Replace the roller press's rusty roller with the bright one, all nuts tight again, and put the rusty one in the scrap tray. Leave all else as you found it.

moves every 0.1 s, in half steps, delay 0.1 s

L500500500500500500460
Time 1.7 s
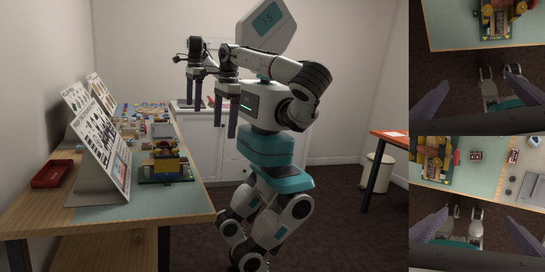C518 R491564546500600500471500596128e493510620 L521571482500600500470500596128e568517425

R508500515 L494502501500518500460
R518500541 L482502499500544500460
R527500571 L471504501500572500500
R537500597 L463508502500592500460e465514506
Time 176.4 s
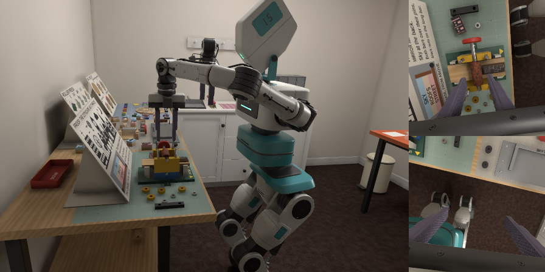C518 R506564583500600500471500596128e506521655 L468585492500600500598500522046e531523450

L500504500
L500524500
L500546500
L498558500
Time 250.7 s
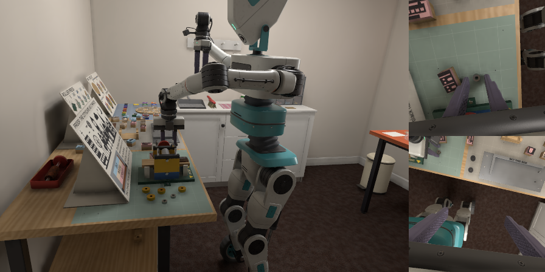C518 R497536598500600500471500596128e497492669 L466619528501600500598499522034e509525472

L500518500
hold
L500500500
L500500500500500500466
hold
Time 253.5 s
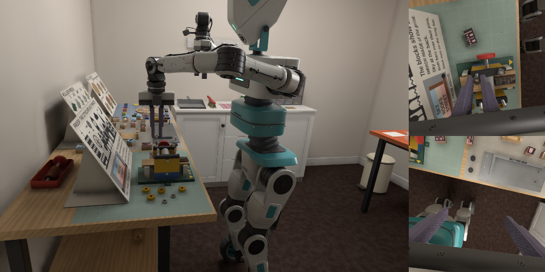C518 R497536598500600500471500596128e498492669 L458585501501600500598499522017e519510459

hold
hold
L500512500
L500524500
L500530500
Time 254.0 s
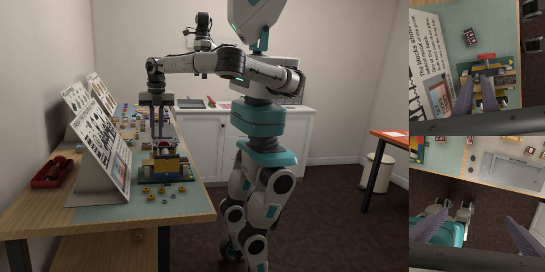C518 R497536598500600500471500596128e497492669 L458587501501600500598499522017e519511459

L500530500
L500530500
L500524500
L500514500
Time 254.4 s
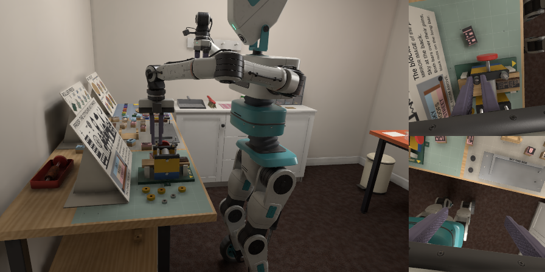C518 R497536598500600500471500596128e497492669 L458594501501600500598499522017e518514459

hold
hold
L500500500500500500517
hold
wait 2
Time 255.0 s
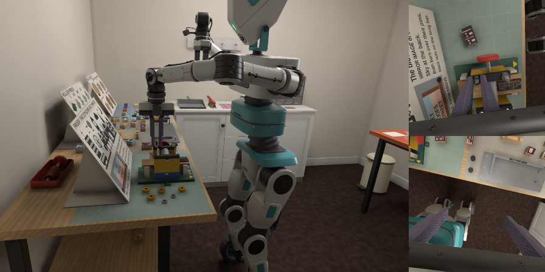C518 R497536598500600500471500596128e497492669 L458595501501600500598499522017e518515459

hold
hold
hold
hold
L498488500e502486502
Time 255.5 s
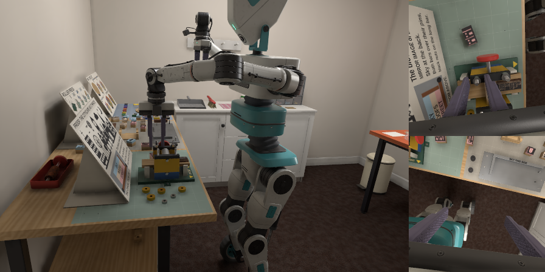C518 R497536598500600500471500596128e497492669 L458595501501600500598499522034e518515459

L498472500
L500460502
L503458496
L509466467
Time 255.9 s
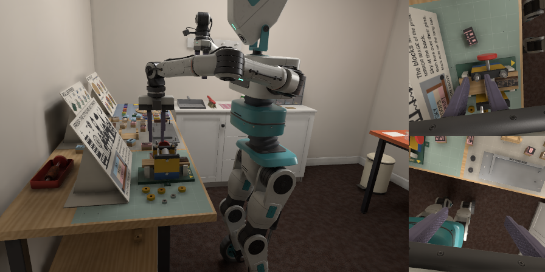C518 R497536598500600500471500596128e497492669 L458587501501600500598500522034e519510459

L519478434
L526492405e549496445
L531504387e558500441
L531512382e562510441
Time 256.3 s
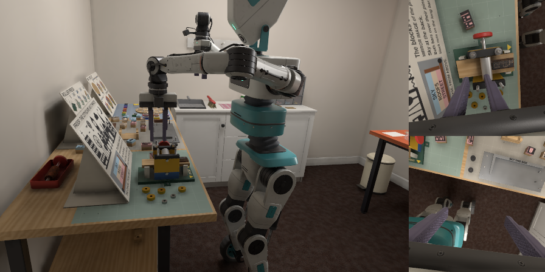C518 R497536598500600500471500596128e498492669 L462585485500600500598500522034e526509451

L531522383e557520449
L530546393e547526459
L526570405e542532466
L522584412e530538475
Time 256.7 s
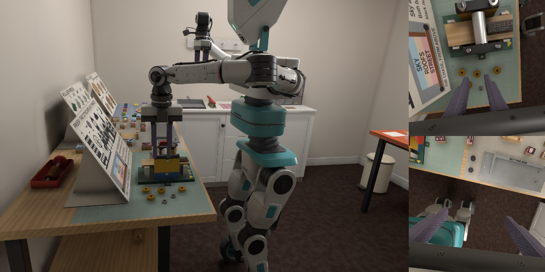C518 R497536598500600500471500596128e498492669 L469592460501600500598499522034e539513439

L521586420e526540480
L517572436e523532485
L512552453e511524492
L506526475e505510497
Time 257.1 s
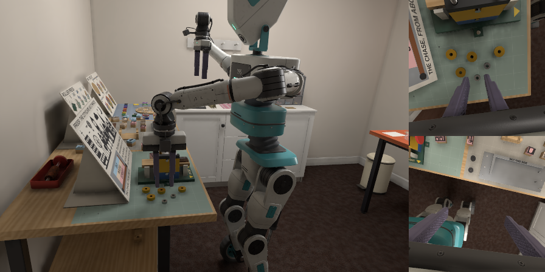C518 R497536598500600500471500596128e498492669 L474610443501600500598499522034e545523435

hold
L500500500
hold
L500504500
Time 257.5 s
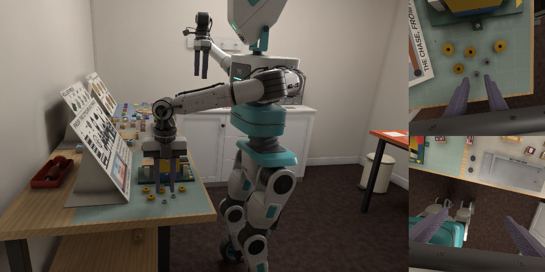C518 R497536598500600500471500596128e498492669 L474611442501600500598499522034e545523434

L498524502
L497544504
L500546502
L500536502
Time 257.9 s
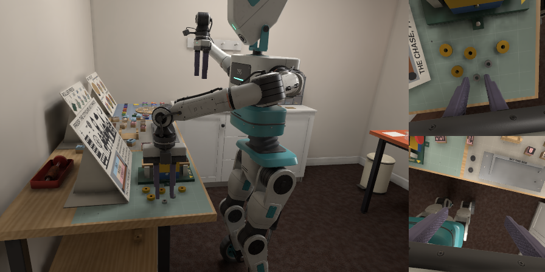C518 R497536598500600500471500596128e498492669 L474618443501600500598499522034e544525435

L500518500
L500506500
hold
L500500500500500500466
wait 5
